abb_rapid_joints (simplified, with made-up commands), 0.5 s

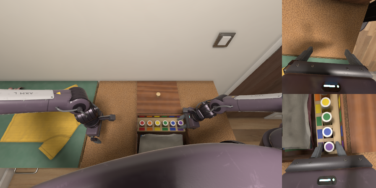R joints 57 72 -115 95 -21 8 31, 335 -313 42, 10 42 -90, 97 -23 0, 44. L joints 89 33 -126 109 -55 -13 60, 371 139 137, 0 0 -100, -97 23 0, 110. Torso joints 881. Base. Camera 124 -18 799, 53 -12 -84, -23 -97 0
T_ROB_R: MoveAbsJ [57.4,72.1,-114.6,94.9,-21.5,8.3,30.5], v10, fine, tool0;
T_ROB_R: g_MoveTo 44.2;
T_ROB_L: MoveAbsJ [88.7,32.6,-126.2,109.4,-54.8,-12.6,59.8], v10, fine, tool0;
T_ROB_L: g_MoveTo 110.0;
Set_torso [880.9];
Set_base [0.0,0.0,0.0];

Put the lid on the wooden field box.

T_ROB_R: MoveAbsJ [61.1,77.0,-112.7,101.4,-27.2,5.8,30.7], v80, fine, tool0;
T_ROB_L: MoveAbsJ [88.8,32.6,-126.2,109.5,-54.8,-12.6,59.8], v10, fine, tool0;
Set_base [-0.1,0.1,0.0];
